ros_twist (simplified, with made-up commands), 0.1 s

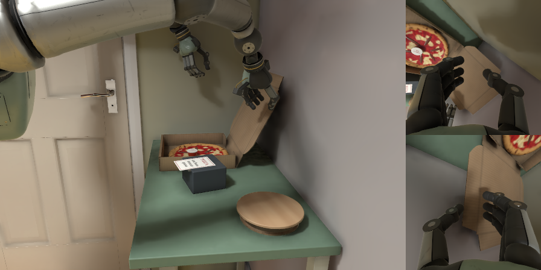R 783 -12 247, 48 27 -83, -30 94 13, 36, tips 0 -28 145, 23 26 146, 0 26 146, -23 26 146. L 731 344 327, 49 -7 -87, 84 31 45, 36, tips 0 28 145, 23 -26 147, 0 -26 146, -23 -26 146. Base. Camera 201 -785 440, 41 86 -30, 90 -43 0

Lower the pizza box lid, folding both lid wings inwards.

right_twist: {linear: {x: 0.060, y: -0.013, z: -0.043}, angular: {x: 0.02, y: 0.06, z: 0.00}}
right_gripper: {position: 0.036}
right_thumb: {thumb_x: 0.000, thumb_y: 0.000, thumb_z: 0.000}
right_index: {index_x: 0.000, index_y: 0.000, index_z: 0.000}
right_middle: {middle_x: 0.000, middle_y: 0.000, middle_z: 0.000}
right_ring: {ring_x: 0.000, ring_y: 0.000, ring_z: 0.000}
left_twist: {linear: {x: 0.000, y: 0.000, z: 0.000}, angular: {x: 0.00, y: 0.00, z: 0.00}}
left_gripper: {position: 0.036}
left_thumb: {thumb_x: 0.000, thumb_y: 0.000, thumb_z: 0.000}
left_index: {index_x: 0.000, index_y: 0.000, index_z: 0.000}
left_middle: {middle_x: 0.000, middle_y: 0.000, middle_z: 0.000}
left_ring: {ring_x: 0.000, ring_y: 0.000, ring_z: 0.000}
cmd_vel: {linear: {x: 0.000, y: 0.000}, angular: {z: 0.00}}
